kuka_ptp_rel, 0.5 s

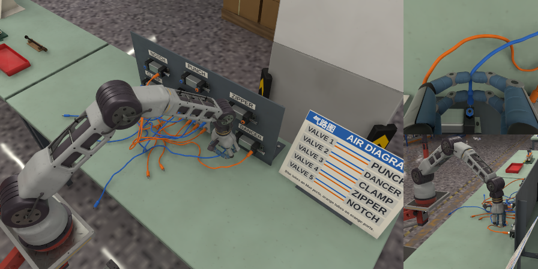R joints 23 50 74 3 51 -118, 939 -266 76, 10 1 -99, -5 100 0, 0, tips 19 -7 129, 18 9 130, -18 10 130, -18 -12 131. Torso joints 402. Base. Camera 278 -740 1089, 50 45 -74, 65 -76 -2

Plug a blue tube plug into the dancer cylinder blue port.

PTP_REL {A1 -0.81, A2 2.79, A3 -5.96, A4 -1.60, A5 5.06, A6 2.87}
